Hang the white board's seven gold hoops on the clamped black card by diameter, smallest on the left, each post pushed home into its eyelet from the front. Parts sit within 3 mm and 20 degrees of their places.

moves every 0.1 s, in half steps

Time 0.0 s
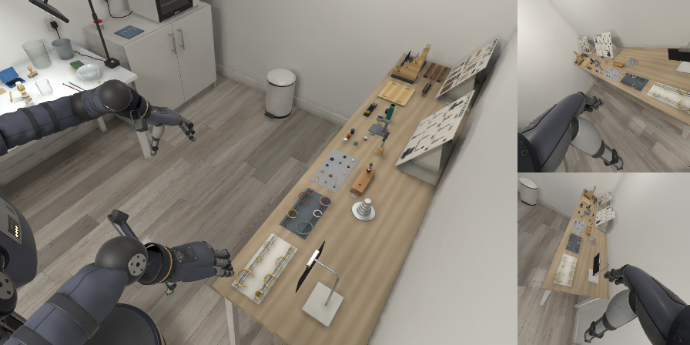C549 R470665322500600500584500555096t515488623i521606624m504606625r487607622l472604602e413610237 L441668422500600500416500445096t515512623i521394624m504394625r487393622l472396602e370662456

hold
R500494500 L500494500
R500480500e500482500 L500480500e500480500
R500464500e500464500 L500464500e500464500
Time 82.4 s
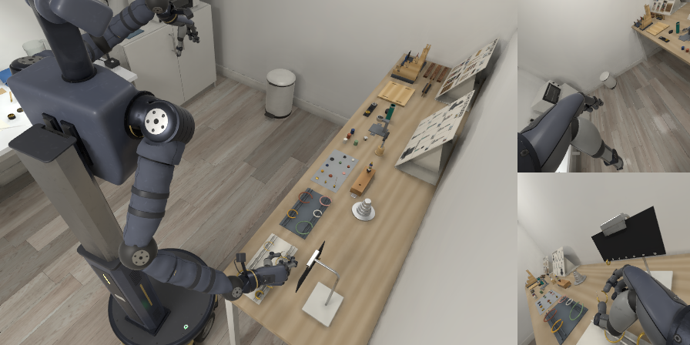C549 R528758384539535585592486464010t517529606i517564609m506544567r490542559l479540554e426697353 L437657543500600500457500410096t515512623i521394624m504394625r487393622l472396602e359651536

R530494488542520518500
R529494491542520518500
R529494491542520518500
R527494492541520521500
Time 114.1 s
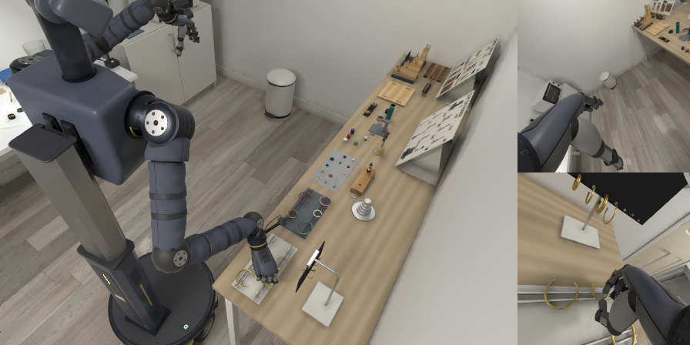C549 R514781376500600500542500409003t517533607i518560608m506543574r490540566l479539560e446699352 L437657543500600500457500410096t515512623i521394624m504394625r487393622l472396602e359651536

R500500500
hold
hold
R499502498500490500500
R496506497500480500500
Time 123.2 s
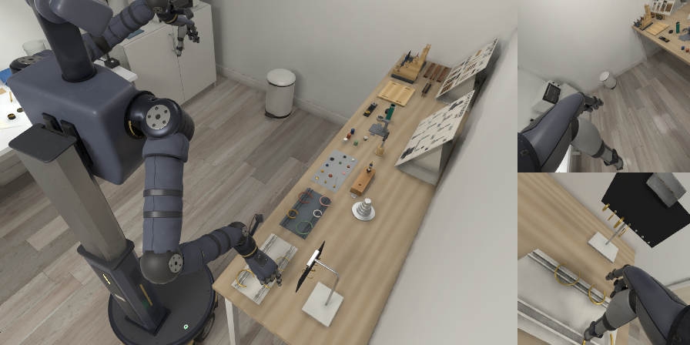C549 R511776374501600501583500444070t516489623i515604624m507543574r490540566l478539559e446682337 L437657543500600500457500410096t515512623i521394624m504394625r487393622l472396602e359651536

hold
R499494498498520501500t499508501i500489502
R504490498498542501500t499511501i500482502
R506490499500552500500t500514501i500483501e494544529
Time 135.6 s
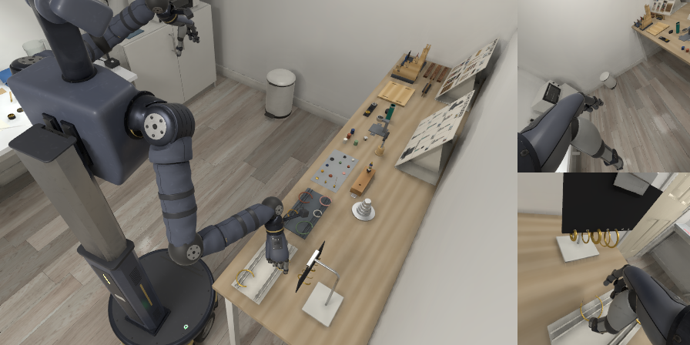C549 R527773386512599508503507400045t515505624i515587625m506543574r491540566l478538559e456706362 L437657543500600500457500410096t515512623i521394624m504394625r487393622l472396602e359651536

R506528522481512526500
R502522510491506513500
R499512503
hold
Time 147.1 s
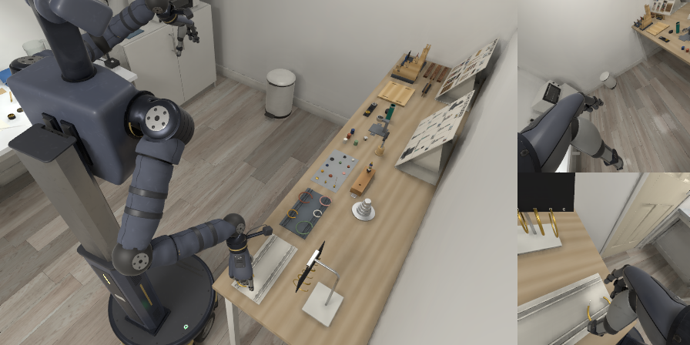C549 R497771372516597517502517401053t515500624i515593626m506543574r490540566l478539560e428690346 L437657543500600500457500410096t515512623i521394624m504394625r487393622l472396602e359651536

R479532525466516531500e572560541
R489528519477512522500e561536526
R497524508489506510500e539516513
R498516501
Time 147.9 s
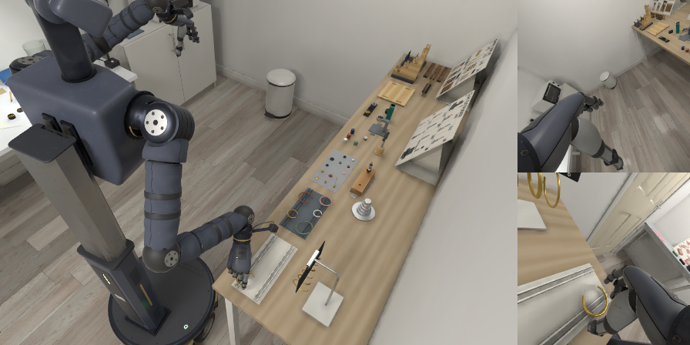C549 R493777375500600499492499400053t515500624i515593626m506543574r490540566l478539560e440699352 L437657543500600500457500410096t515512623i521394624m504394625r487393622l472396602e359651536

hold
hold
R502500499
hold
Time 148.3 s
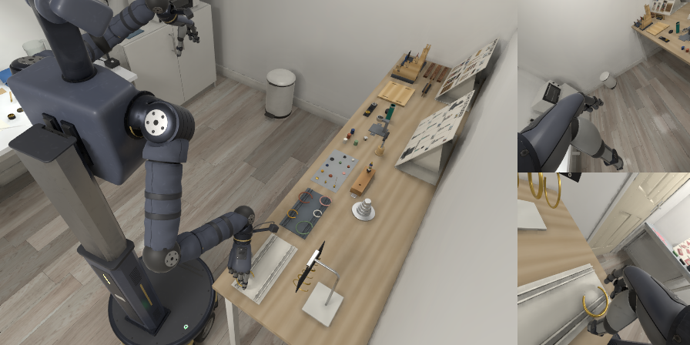C549 R494777375500600499492499400053t515500624i515593626m506543574r490540566l478539560e440699352 L437657543500600500457500410096t515512623i521394624m504394625r487393622l472396602e359651536

hold
hold
R499508498
R497516499
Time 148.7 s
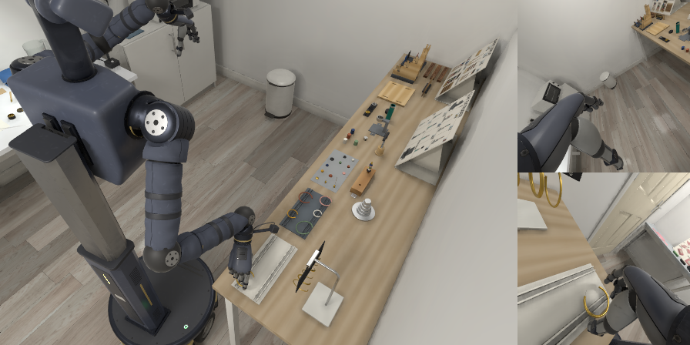C549 R494779375500600499492499400053t515500624i515593626m506543574r490540566l478539560e440699352 L437657543500600500457500410096t515512623i521394624m504394625r487393622l472396602e359651536

R498518501
R500516500
R500512500
R500508500
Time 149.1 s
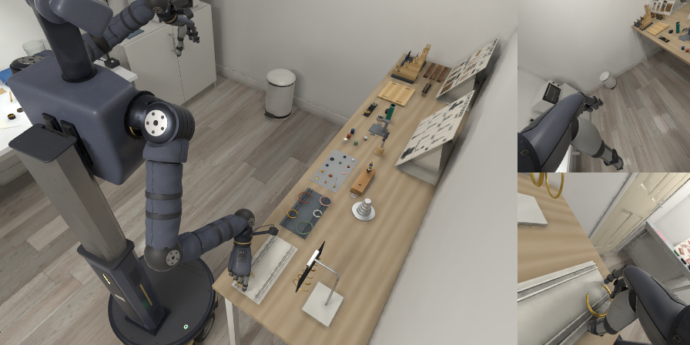C549 R493782375500600499492499400053t515500624i515593626m506543574r490540566l478539560e441701353 L437657543500600500457500410096t515512623i521394624m504394625r487393622l472396602e359651536

R500506500
hold
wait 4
R498500501
hold
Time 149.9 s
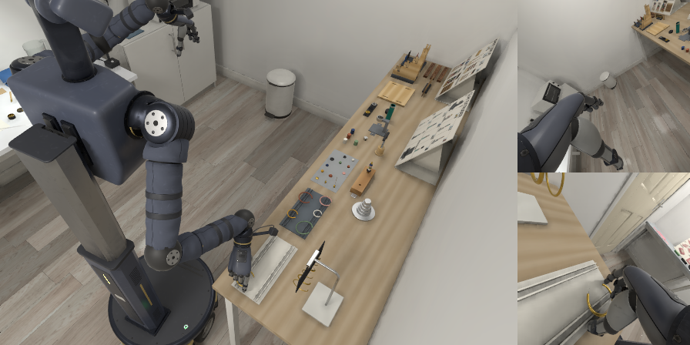C549 R493782375500600499492499400053t515500624i515593626m506543574r490540566l478539560e440701354 L437657543500600500457500410096t515512623i521394624m504394625r487393622l472396602e359651536

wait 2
Rt500506500i500496499
hold
Rt500506500i500496500
Rt500506500i500493500
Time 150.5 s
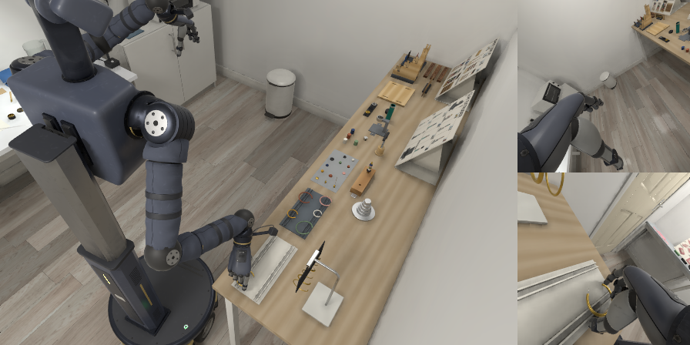C549 R493782375500600499492499400046t515506624i515589625m506543574r490540566l478539560e440701354 L437657543500600500457500410096t515512623i521394624m504394625r487393622l472396602e359651536

Rt500505500
Rt500505500i500494500
Ri500497500
Rt500508500i500493500m500500497r500501498l501500497
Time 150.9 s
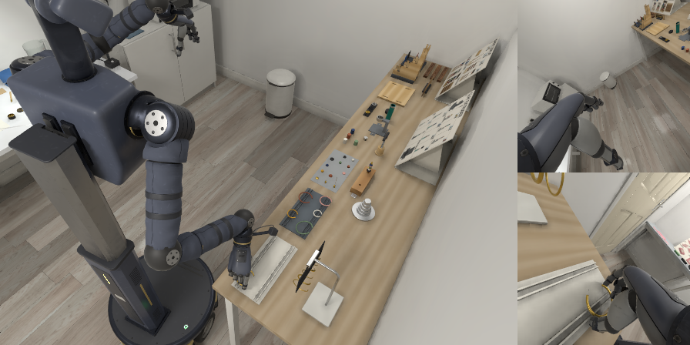C549 R493782375500600499492499400042t515507624i515585625m506543574r490540566l478539560e440701354 L437657543500600500457500410096t515512623i521394624m504394625r487393622l472396602e359651536

Rr500500497
Rt501509500i501492500m500500497
Rm500500497r500500497l500500497
Rm500500497r500500497
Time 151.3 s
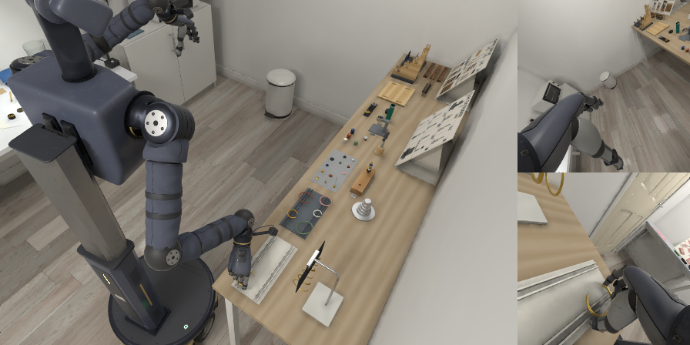C549 R493782375500600499492499400041t515508624i515585625m506543570r491540562l479539556e440701354 L437657543500600500457500410096t515512623i521394624m504394625r487393622l472396602e359651536

Ri500492500m500500497
R500496500t500508500m500500497r500500497l500501498
R500488500
R500484500m500500497r499501498l500501498
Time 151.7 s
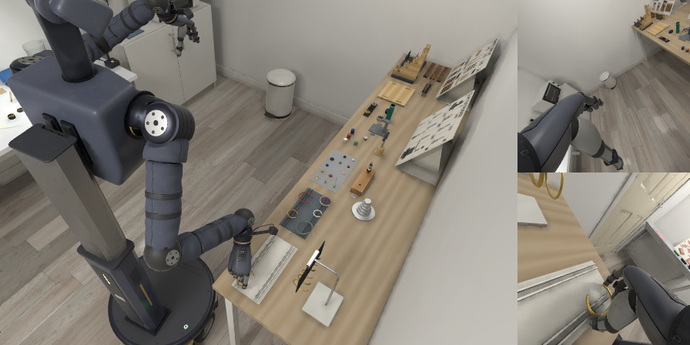C549 R493781375500600499492499400041t515508624i515585625m506543567r491540559l479540554e440701353 L437657543500600500457500410096t515512623i521394624m504394625r487393622l472396602e359651536

R500482500
R500480500
R500478500m500501499r500502499l500501499e501490488
R499482498
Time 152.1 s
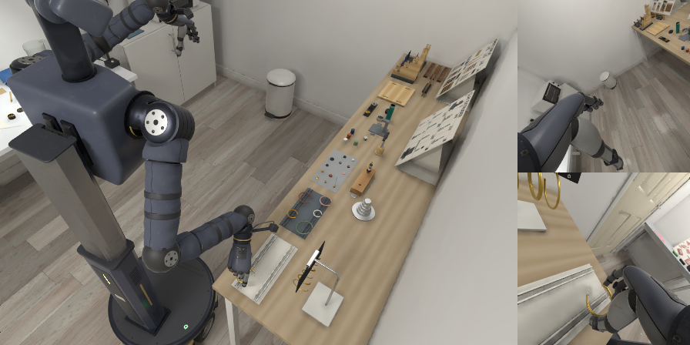C549 R493776375500600499492499400041t515508624i515585625m506544564r490542558l478541552e440699352 L437657543500600500457500410096t515512623i521394624m504394625r487393622l472396602e359651536

R500492500
hold
hold
hold
R500488496511490486500
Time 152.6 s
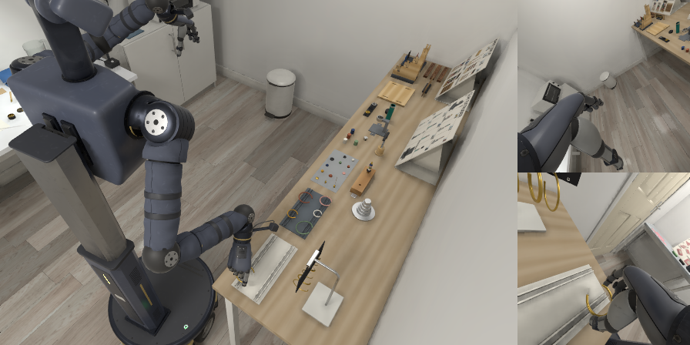C549 R493776375500600499492499400041t515508624i515585625m506544564r490542557l478541552e440699351 L437657543500600500457500410096t515512623i521394624m504394625r487393622l472396602e359651536

R504476489522482472500
R508472483525478464500
R511474481526476461500e445428453
R519478480526476461500e451426457
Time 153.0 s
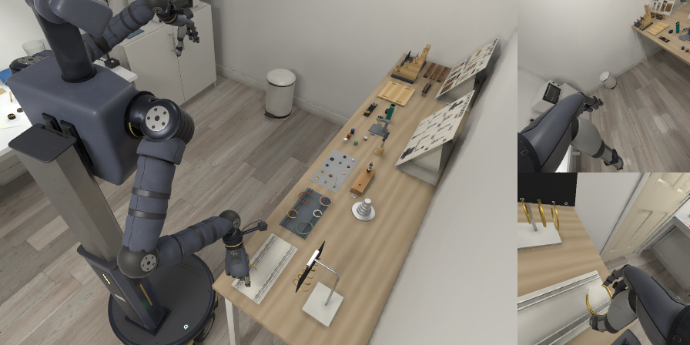C549 R496771373519597515507513401041t515508624i515585625m506544564r490542557l478541552e429686342 L437657543500600500457500410096t515512623i521394624m504394625r487393622l472396602e359651536

R525480477527476463500
R530480475529476462500
R531482472529476462500e433468507
R534482469528476460500e433490523
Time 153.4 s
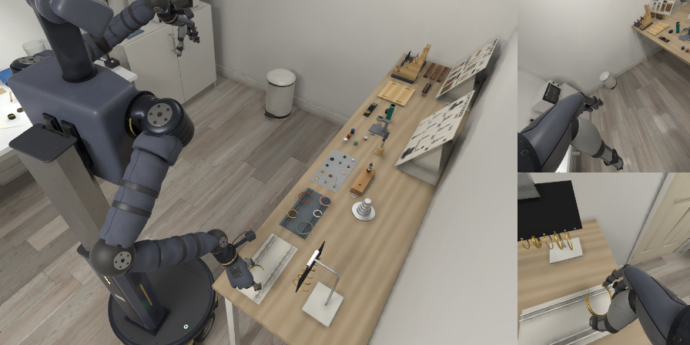C549 R503766369542581542533529410041t515508624i515585625m506544564r490542557l478541552e418675339 L437657543500600500457500410096t515512623i521394624m504394625r487393622l472396602e359651536

R535482466528476460500e456498519
R539486466529478462500e475512518
R542490467531480463500
R543492469534482464500
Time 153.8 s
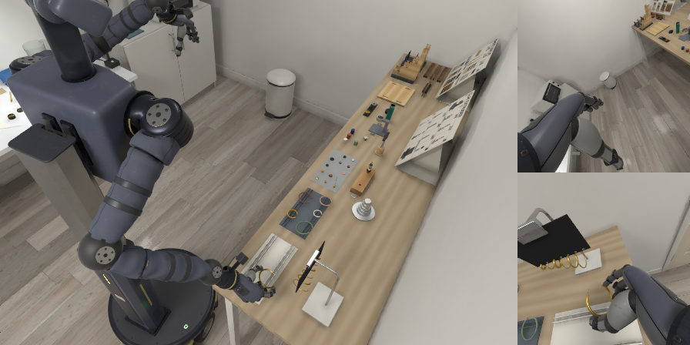C549 R511762364552559562554534423041t515508624i515585625m506544564r490542557l478541552e412678343 L436657543500600500457500410096t515512623i521394624m504394625r487393622l472396602e359651536

R543492469533484462500e518556529
R545492470532488460500e544554519
R547492469531492459500e559558521
R545496474528496460500
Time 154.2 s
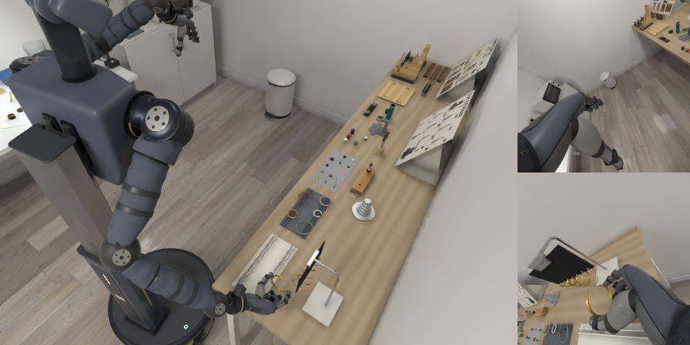C549 R522759357556522580573532440041t515508624i515585625m506544564r490542557l478541552e420690348 L436657543500600500457500410096t515512623i521394624m504394625r487393622l472396602e359651536

R540498481523498465500
R532498487516500477500
R524498491506500490500
R515498495
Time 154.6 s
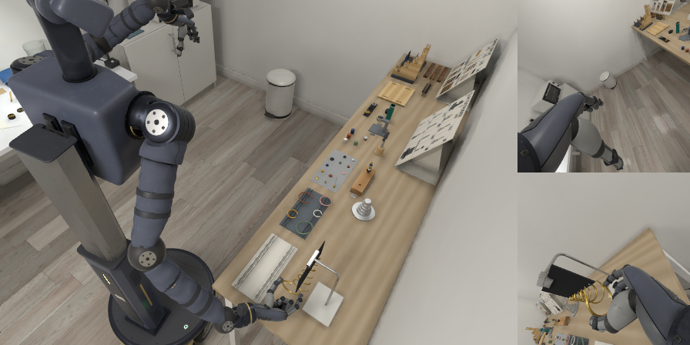C549 R530758353557502582579525444041t515508624i515585625m506544564r490542557l478541552e431698352 L437657543500600500457500410096t515512623i521394624m504394625r487393622l472396602e359651536

R509498496500502500500
R503500496500502500500
hold
hold
hold
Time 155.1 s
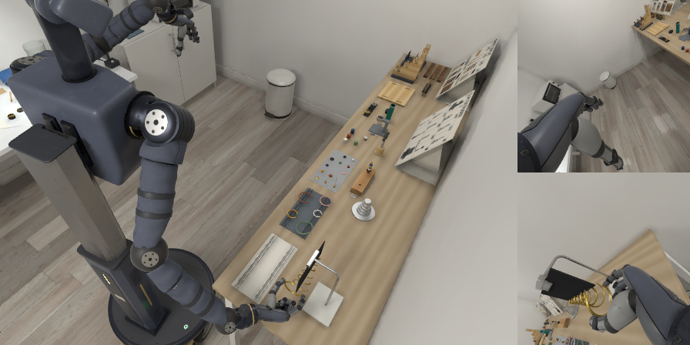C549 R531758353558502581579525443041t515508624i515585625m506544564r490542557l478541552e432699352 L437657543500600500457500410096t515512623i521394624m504394625r487393622l472396602e359651536

hold
hold
R499502498
R501502497
R505500497
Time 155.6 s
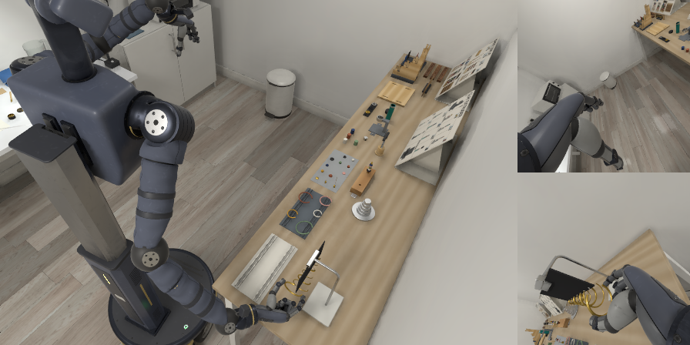C549 R531758352558502581579525443041t515508624i515585625m506544564r490542557l478541552e433699352 L437657543500600500457500410096t515512623i521394624m504394625r487393622l472396602e359651536

hold
R504500498
hold
hold
hold
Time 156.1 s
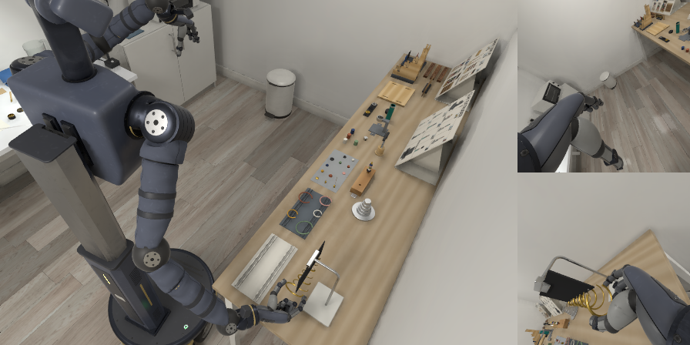C549 R532758352558502581579525443041t515508624i515585625m506544564r490542557l478541552e434699352 L437657543500600500457500410096t515512623i521394624m504394625r487393622l472396602e359651536

R505500496
R508500494
R509498496502498499500
R506500495
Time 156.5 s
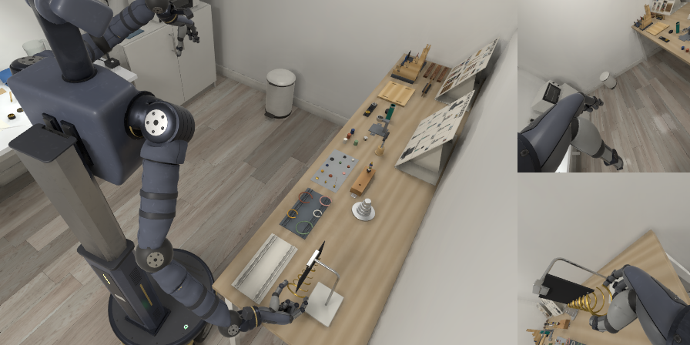C549 R533758351557501582579525444041t515508624i515585625m506544564r490542557l478541552e436699352 L437657543500600500457500410096t515512623i521394624m504394625r487393622l472396602e359651536

R505500496500500500500t499508500i501492500
R504500498
hold
hold
hold
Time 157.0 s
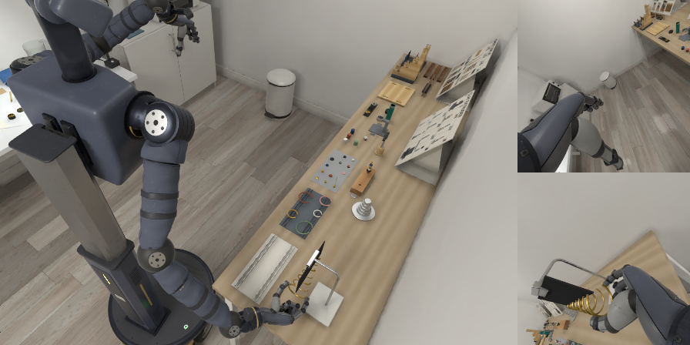C549 R534758351558501582579525444042t513508624i515585625m506544564r490542557l478541552e437699352 L437657543500600500457500410096t515512623i521394624m504394625r487393622l472396602e359651536

R498500501
hold
Rt501509500
hold
hold
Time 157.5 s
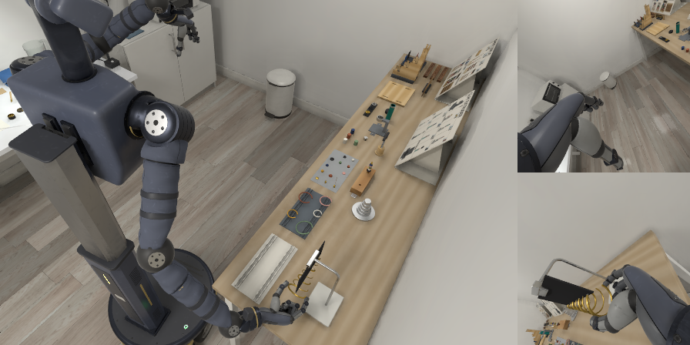C549 R533758351558501582579525444041t514508624i515585625m506544564r490542557l478541552e436699352 L437657543500600500457500410096t515512623i521394624m504394625r487393622l472396602e359651536

R498500501
R496500502
R495500503
R495498504
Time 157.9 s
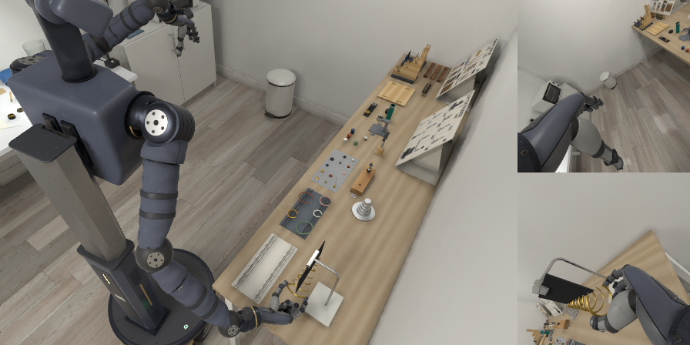C549 R533758351558501582579525444041t514508624i515585625m506544564r490542557l478541552e436699352 L437657543500600500457500410096t515512623i521394624m504394625r487393622l472396602e359651536

Rt502508500
hold
hold
hold
hold
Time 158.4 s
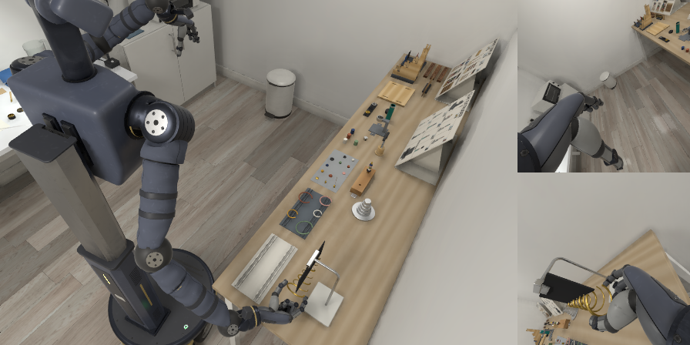C549 R533758351558501582579525444041t515508625i515585625m506544564r490542557l478541552e435699352 L437657543500600500457500410096t515512623i521394624m504394625r487393622l472396602e359651536

R503500496
R506502493
R506502495
R505500497
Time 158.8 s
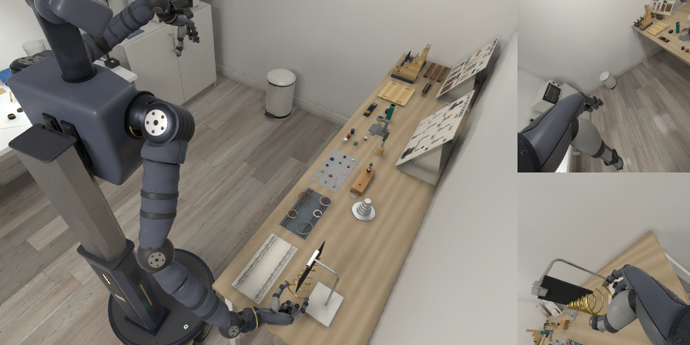C549 R533758350558501582579525444041t515508625i515585625m506544564r490542557l478541552e437699352 L437657543500600500457500410096t515512623i521394624m504394625r487393622l472396602e359651536

hold
hold
hold
R498500501
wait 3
R497500499t500507500i500494500
Rt500502500i500498500
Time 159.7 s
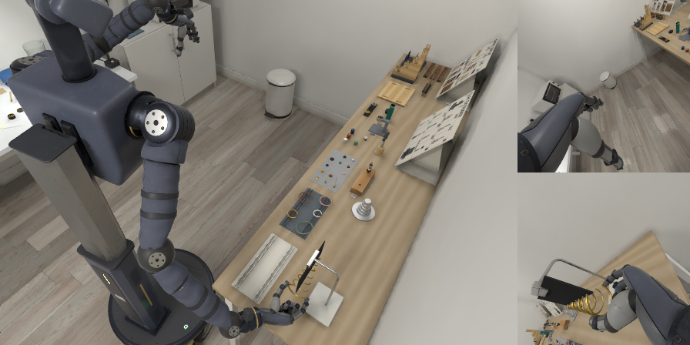C549 R533758350558501582579525444041t515508625i515585625m506544564r490542557l478541552e437699352 L437657543500600500457500410096t515512623i521394624m504394625r487393622l472396602e359651536

R498500496t500499500i500501500
R496500495t500497500i500502500
R492500493t500496500i500503500
R489498490501496497500t500495500i500504500
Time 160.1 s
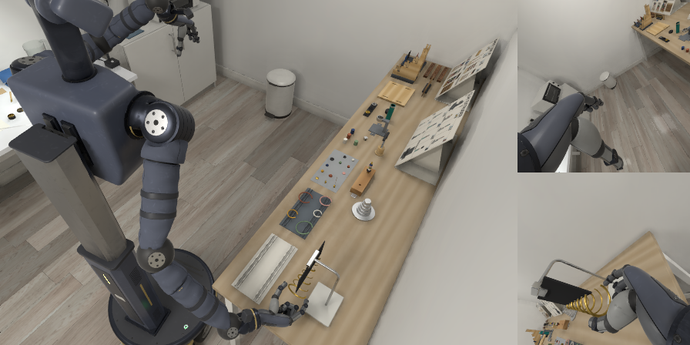C549 R532758349557501582579525444046t515505625i515588625m506544564r490542557l478541552e437699352 L437657543500600500457500410096t515512623i521394624m504394625r487393622l472396602e359651536

R478496486501494497500t500494500i500507500m500499504r500498503l500500502
R465494481501494497500t500495500m500500506r500497504l500500503
R438490481501494497500m500500506r500499506l500499504
R418484481m500500506r500500505l501498505
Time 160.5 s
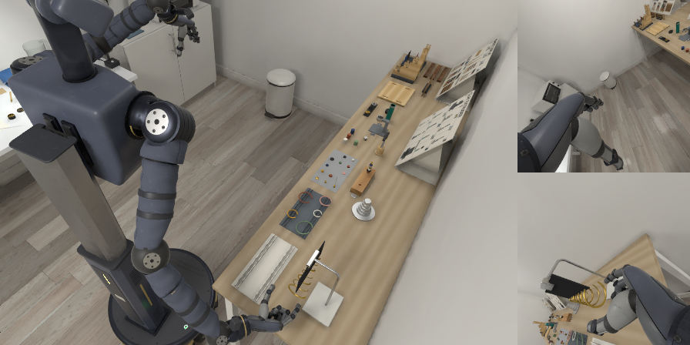C549 R524757346554500584582524448054t515500625i515594625m506544570r490540561l478541555e434697350 L437657543500600500457500410096t515512623i521394624m504394625r487393622l472396602e359651536

R406480484500502500500l501498503
R408478488501506502500r500500502l501499503
R422482490501506502500m500500501r500500502e437466497
R445488491499504503500e459470493
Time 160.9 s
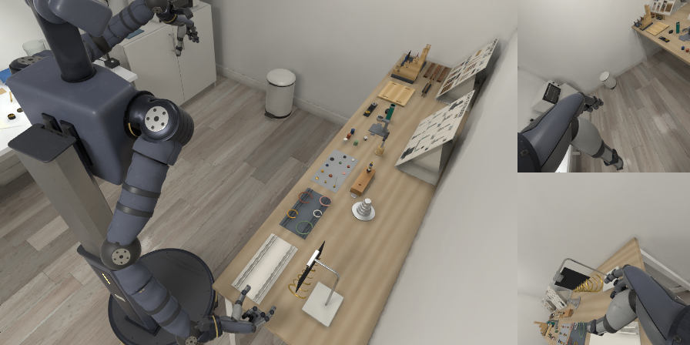C549 R504752343557500582580525445055t515499625i515594625m506543574r490540566l479539559e418690349 L436657543500600500457500410096t515512623i521394624m504394625r487393622l472396602e359651536

R472494493e480482494
Re495494498
R500500500
hold
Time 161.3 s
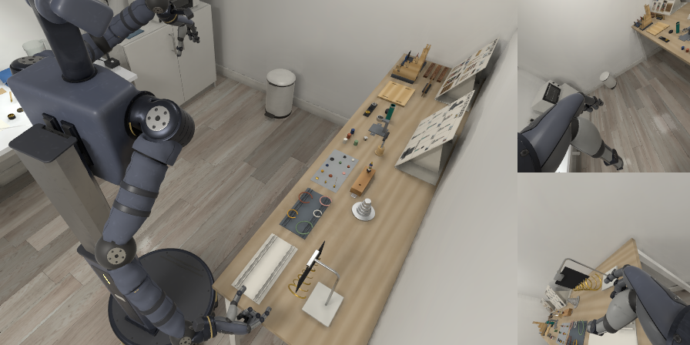C549 R502752342557501582579525444055t515499625i515594625m506543574r490540566l479539559e415687348 L437657543500600500457500410096t515512623i521394624m504394625r487393622l472396602e359651536

hold
hold
hold
hold
R500500500500502500500
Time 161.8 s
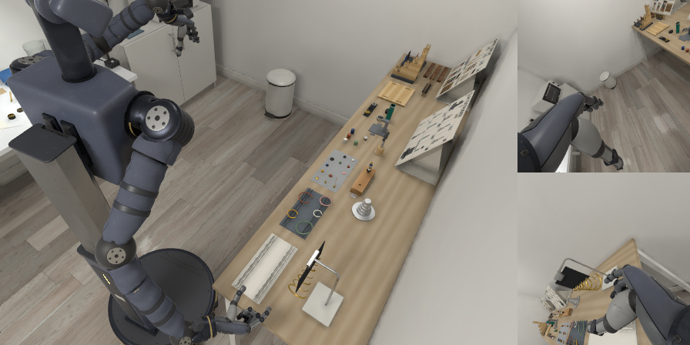C549 R502752342557501582579525444055t515499625i515594625m506543574r490540566l479539559e415688348 L437657543500600500457500410096t515512623i521394624m504394625r487393622l472396602e359651536

hold
hold
R500500500
hold
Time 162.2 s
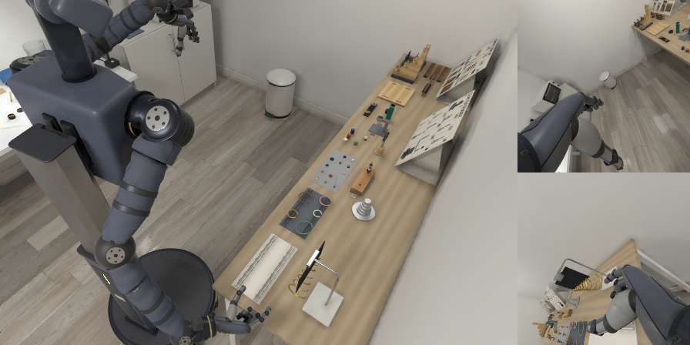C549 R502752342558501582579525444055t515499625i515594625m506543574r490540566l479539559e415688348 L437657543500600500457500410096t515512623i521394624m504394625r487393622l472396602e359651536

hold
hold
hold
hold
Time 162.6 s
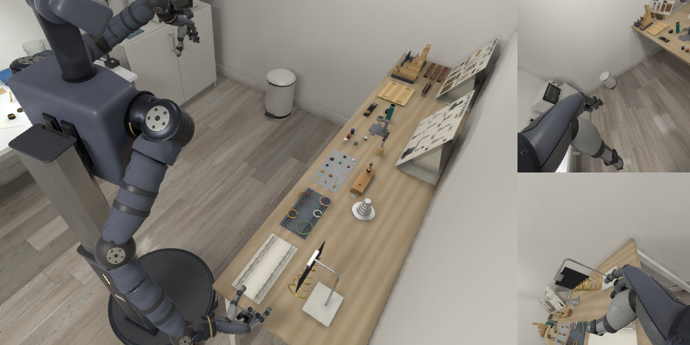C549 R502752342558501582579525444055t515499625i515594625m506543574r490540566l479539559e415688348 L437657543500600500457500410096t515512623i521394624m504394625r487393622l472396602e359651536

done
